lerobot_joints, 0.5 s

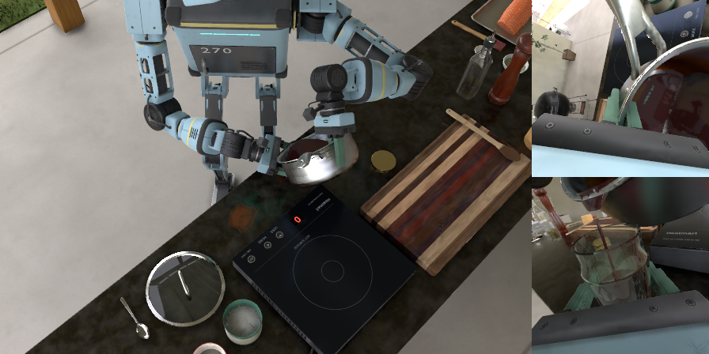R joints 49 1 -52 95 -119 41 -38, 416 214 51, 13 97 -22, 99 -14 0, 77. L joints 97 54 -52 123 -134 99 -4, 553 298 271, 75 16 -64, -50 -50 -71, 7. Torso joints 441. Camera 1308 141 1421, -52 -2 -85, -3 100 0
{"right_j1.pos": 48.6, "right_j2.pos": 0.6, "right_j3.pos": -52.4, "right_j4.pos": 94.9, "right_j5.pos": -118.6, "right_j6.pos": 40.6, "right_j7.pos": -37.8, "right_grip.pos": 70, "left_j1.pos": 96.7, "left_j2.pos": 54.3, "left_j3.pos": -52.3, "left_j4.pos": 123.5, "left_j5.pos": -133.7, "left_j6.pos": 98.6, "left_j7.pos": -3.8, "left_grip.pos": 6, "t1.pos": 441.1}

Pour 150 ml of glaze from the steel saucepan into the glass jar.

{"right_j1.pos": 48.4, "right_j2.pos": 0.7, "right_j3.pos": -52.5, "right_j4.pos": 95.0, "right_j5.pos": -118.7, "right_j6.pos": 40.5, "right_j7.pos": -37.7, "right_grip.pos": 61, "left_j1.pos": 97.0, "left_j2.pos": 54.2, "left_j3.pos": -51.7, "left_j4.pos": 123.6, "left_j5.pos": -132.4, "left_j6.pos": 99.2, "left_j7.pos": -3.3, "left_grip.pos": 0, "t1.pos": 441.5}
